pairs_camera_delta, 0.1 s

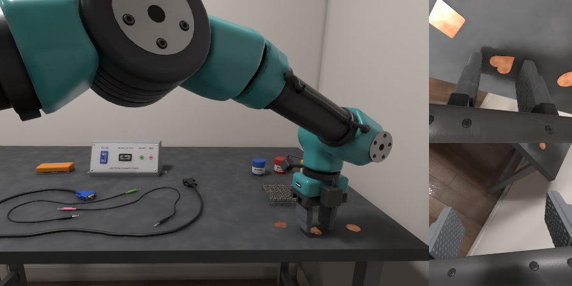R 218 60 139, -13 45 88, 64 -64 42, 94. L 210 164 534, -2 97 24, 97 -4 24, 41. Camera 310, 1 -97 -24

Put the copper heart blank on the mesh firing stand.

L: position x=+0 y=+4 z=+1 rotation rx=+0.1 ry=+0.0 rz=+0.0
